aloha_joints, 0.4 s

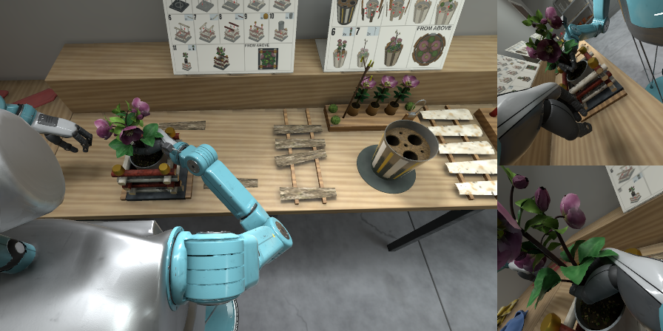R joints 24 25 -33 121 56 -43 66, 426 29 169, -16 96 -23, 99 15 -8, 0, tips 16 38 124, 17 49 125, 6 45 62. L joints 117 59 -119 109 123 -48 -47, 442 202 153, 0 0 -100, -17 99 0, 14, tips 16 -32 125, 21 -62 125, 4 -61 125. Torso joints 321. Base. Camera -13 -296 787, 51 -1 -86, -3 -100 -1
[2.048, 1.028, -2.072, 1.903, 2.153, -0.831, -0.815, 0.15, 0.016, -0.032, 0.125, 0.021, -0.062, 0.125, 0.004, -0.061, 0.125, 0.411, 0.436, -0.582, 2.107, 0.976, -0.755, 1.150, 0.00, 0.016, 0.038, 0.124, 0.017, 0.049, 0.125, 0.006, 0.045, 0.062, 0.321, 0.000, 0.000, 0.000]

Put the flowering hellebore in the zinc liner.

[2.049, 1.028, -2.072, 1.904, 2.153, -0.831, -0.815, 0.15, 0.016, -0.032, 0.124, 0.021, -0.062, 0.125, 0.004, -0.061, 0.125, 0.406, 0.447, -0.577, 2.111, 0.990, -0.752, 1.146, 0.00, 0.016, 0.034, 0.124, 0.016, 0.053, 0.125, 0.006, 0.045, 0.063, 0.321, 0.000, 0.000, 0.000]
